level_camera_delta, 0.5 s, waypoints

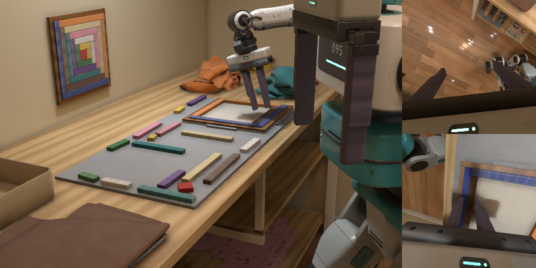R 174 442 1522, 24 96 -12, -86 27 43, 30. L 145 206 585, 0 100 0, -19 0 98, 128. Base. Camera 507, -1 33 94, 100 2 0

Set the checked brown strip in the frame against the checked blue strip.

R435492322507499513500 L500500500
